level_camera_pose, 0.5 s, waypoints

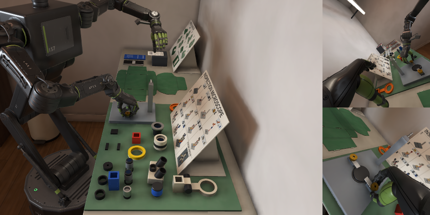R -122 724 1056, -1 100 -1, 91 1 41, 24, tips 15 28 123, 24 67 125, 6 67 124, -10 42 56, -22 42 51. L 6 504 1376, 10 87 -49, -18 50 85, 96, tips 15 12 123, 21 -106 124, 4 -106 125, -13 -107 122, -28 -104 102. Base. Camera 778, 3 54 84, 100 -6 0
R469681514499600499591501541024t500500500i500500500m500500500r500500500l500500500 L501626594510587451482550585096t500500500i500500500m500500500r500500500l500500500 B500500500

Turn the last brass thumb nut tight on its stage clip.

R470681514499600500546501589026t500498500m500502501r500498506l500498505
